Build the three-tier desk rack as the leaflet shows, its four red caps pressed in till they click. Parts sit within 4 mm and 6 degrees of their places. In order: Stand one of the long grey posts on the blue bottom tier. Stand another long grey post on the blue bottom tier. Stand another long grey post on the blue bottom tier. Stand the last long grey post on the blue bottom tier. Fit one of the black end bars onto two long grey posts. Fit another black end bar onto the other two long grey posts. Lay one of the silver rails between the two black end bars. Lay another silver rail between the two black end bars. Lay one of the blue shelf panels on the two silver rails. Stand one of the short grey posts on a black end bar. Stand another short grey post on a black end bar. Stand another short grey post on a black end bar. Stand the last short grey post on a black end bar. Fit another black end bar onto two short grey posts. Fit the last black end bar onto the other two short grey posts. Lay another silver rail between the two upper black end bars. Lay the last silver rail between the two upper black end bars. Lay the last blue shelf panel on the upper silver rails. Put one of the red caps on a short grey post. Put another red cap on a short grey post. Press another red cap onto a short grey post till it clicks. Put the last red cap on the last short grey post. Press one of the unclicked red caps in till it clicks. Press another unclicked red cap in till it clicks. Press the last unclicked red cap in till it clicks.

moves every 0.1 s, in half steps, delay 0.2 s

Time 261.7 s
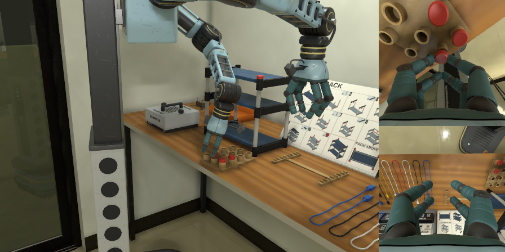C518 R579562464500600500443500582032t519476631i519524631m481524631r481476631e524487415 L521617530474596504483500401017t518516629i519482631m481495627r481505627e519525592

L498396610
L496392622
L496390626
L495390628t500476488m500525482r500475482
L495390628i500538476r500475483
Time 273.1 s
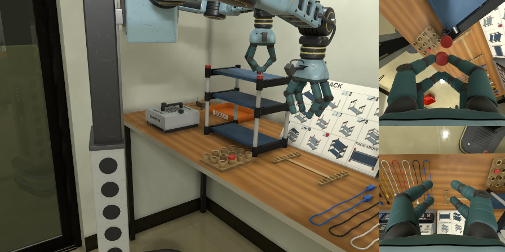C518 R579562464500600500443500582032t519476631i519524631m481524631r481476631e524487415 L565546544499600500600501495018t519517630i519483630m481495627r481505627e528496611

L625520608
L615520600
L594516581
L570512564t500474487m500528480
L541506540
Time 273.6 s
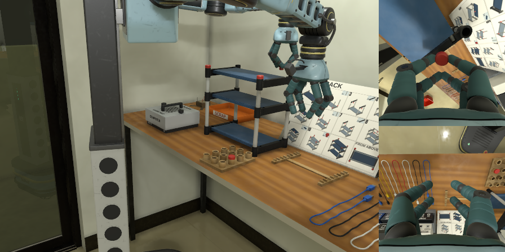C518 R579562464500600500443500582032t519476631i519524631m481524631r481476631e524487415 L590548564499600500600501495018t519517630i519483630m481495627r481505627e529493610

hold
hold
hold
hold
L497500501
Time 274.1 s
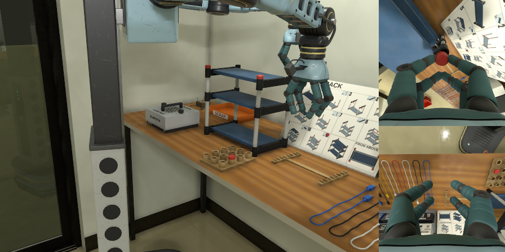C518 R579562464500600500443500582032t519476631i519524631m481524631r481476631e524487415 L600549572500600500600500494018t519517630i519483630m481495627r481505627e530492606

hold
Lt500475488i500539475m500527480r500473481
hold
L497504501
L499508502499500502500
L502512501
L504512501499500504500
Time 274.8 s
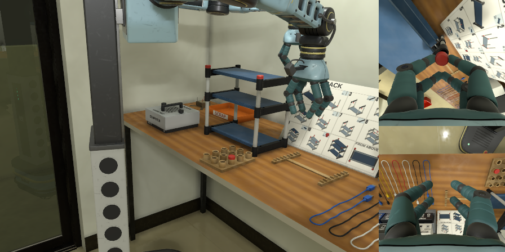C518 R579562464500600500443500582032t519476631i519524631m481524631r481476631e524487415 L600550572500600500600500495018t519517630i519483630m481495627r481505627e530493606

L502512501
L499514502
L497514501
L497514501500500500500
L497514501
